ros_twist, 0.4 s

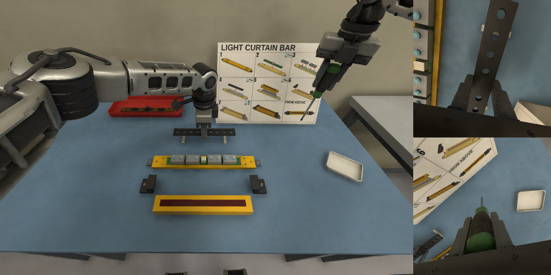R 526 -361 227, 0 0 -100, -48 -88 0, 29. L 517 -11 51, 0 0 -100, 100 -5 0, 31. Base. Head -2 49. Camera 118 -3 471, 66 -3 -75, -4 -100 0

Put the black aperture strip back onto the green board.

right_twist: {linear: {x: 0.000, y: 0.000, z: 0.000}, angular: {x: 0.00, y: 0.00, z: 0.00}}
right_gripper: {position: 0.019}
left_twist: {linear: {x: -0.182, y: 0.010, z: 0.026}, angular: {x: 0.00, y: 0.00, z: 0.00}}
left_gripper: {position: 0.000}
cmd_vel: {linear: {x: 0.000, y: 0.000}, angular: {z: 0.000}}
head: {pan: 0.00, tilt: 0.00}
